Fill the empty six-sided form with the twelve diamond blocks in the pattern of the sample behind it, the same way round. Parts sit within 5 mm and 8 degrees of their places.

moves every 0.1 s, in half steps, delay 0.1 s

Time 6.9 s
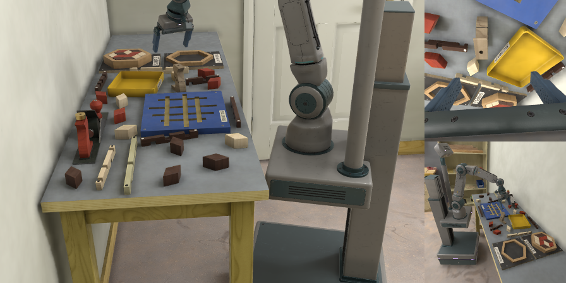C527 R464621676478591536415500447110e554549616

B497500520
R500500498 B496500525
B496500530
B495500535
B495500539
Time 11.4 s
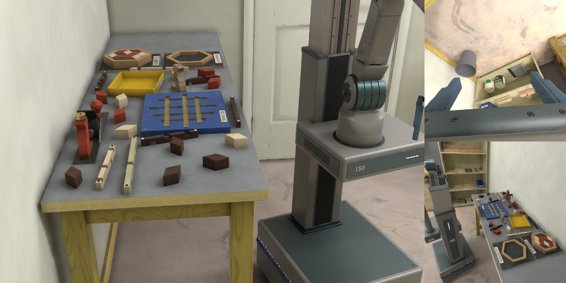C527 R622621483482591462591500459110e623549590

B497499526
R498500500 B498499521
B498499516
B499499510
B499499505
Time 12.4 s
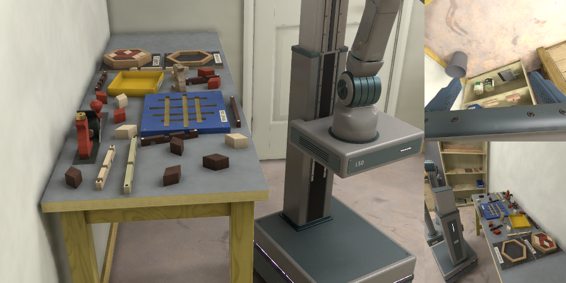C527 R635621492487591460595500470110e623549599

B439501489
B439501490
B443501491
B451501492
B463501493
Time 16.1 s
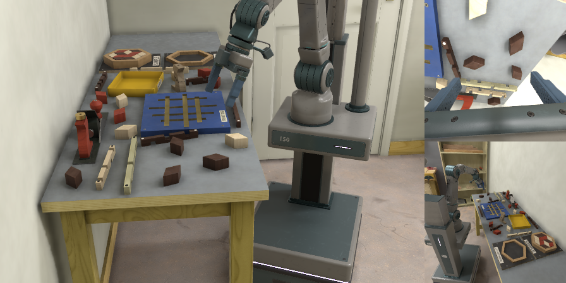C527 R503621554462591482542500409098e573550635

R465524460500500500475
R452532445500500502500
R441538436498500502500
R439542430498500502500
R437542430498500502500
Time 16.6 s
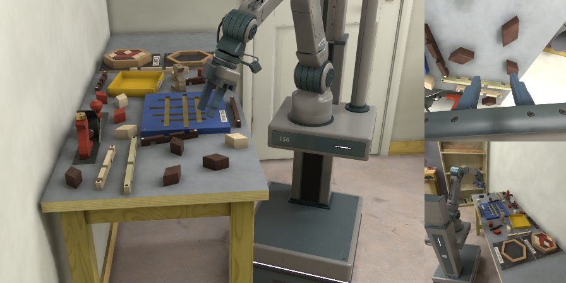C527 R493628542461590482542500409045e564555623

R437542428
R439544430498500502500
R446542440
R457538453498500504500
R472530470
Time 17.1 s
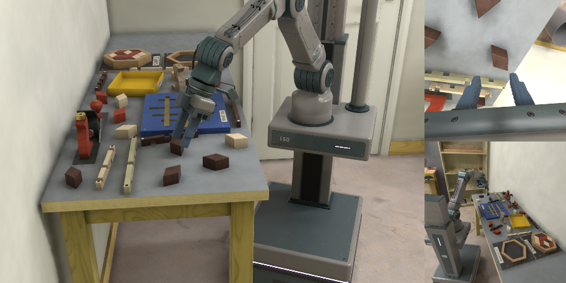C527 R477639524460590482542500409045e551570605

R487522485
R498512496
hold
hold
hold
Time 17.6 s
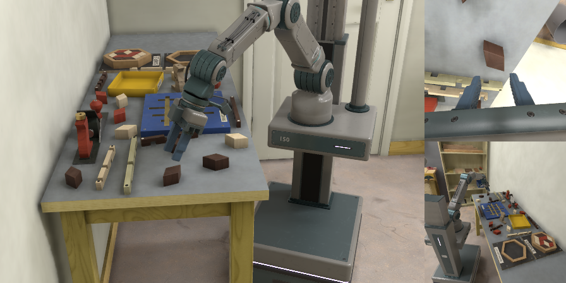C527 R473644520459589481542501409045e548575601

R498512498
R496526496
R496542496500502498500
R498548498
R500542500
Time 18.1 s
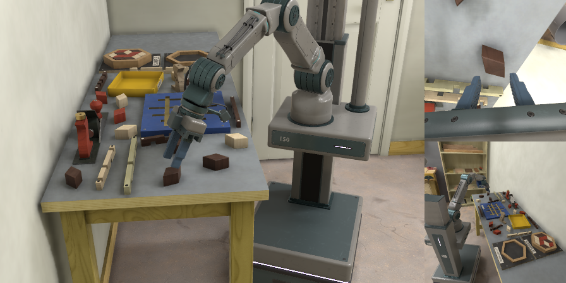C527 R473650520459589481541500409045e548576599

R500528500
R500512500
hold
hold
hold
R500500500500500500486
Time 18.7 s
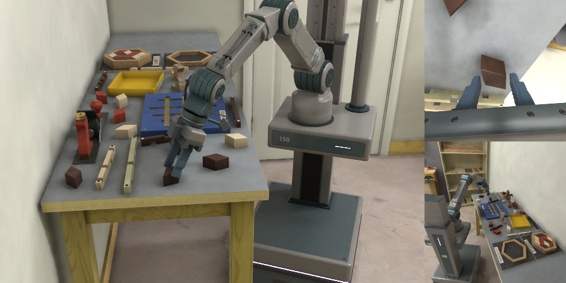C527 R472655520459589481542500409045e547578598

hold
hold
hold
R500494500500500500496
R500484500
R500464504498502500500
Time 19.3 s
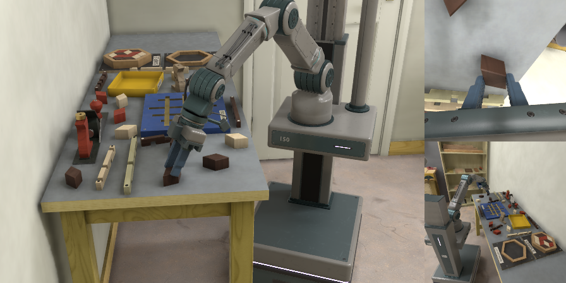C527 R472655520459589481542500409034e547578598

R499444512498508500500
R498428534500512500500
R498426562502516500500
R496436588500518500500
R497452602500518500500
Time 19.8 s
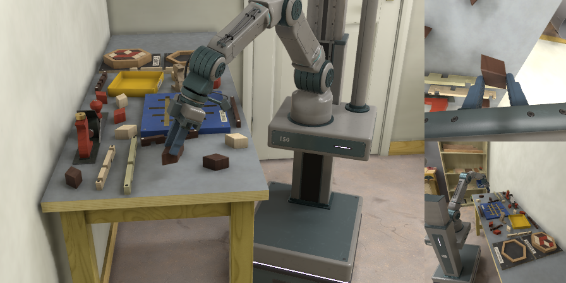C527 R472641527458589484534500406034e550571603

R496466609502520500500
R496476613502520500500
R496484615500520500500
R498486614500518500500
R498488614502518500500
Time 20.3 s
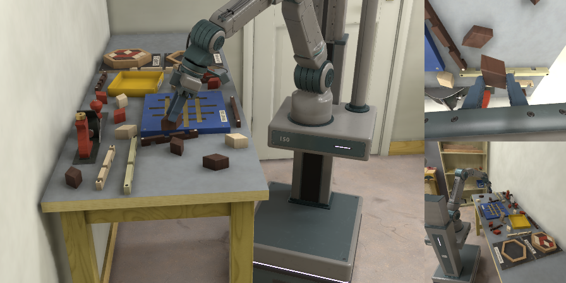C527 R471632555455589491517499402034e558559619

R496490615502518500500
R496492615500520500500
R496490615500520500500
R496490615500518500500
R496490617500518500500
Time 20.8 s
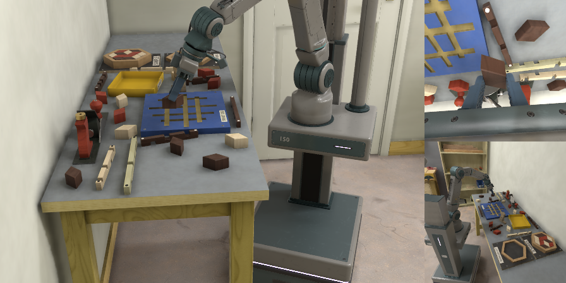C527 R470630585454589499501499400034e565551634

R498490614502520500500
R498490614502520500500
R496490615500520500500
R496490615500518500500
R498492614500518500500
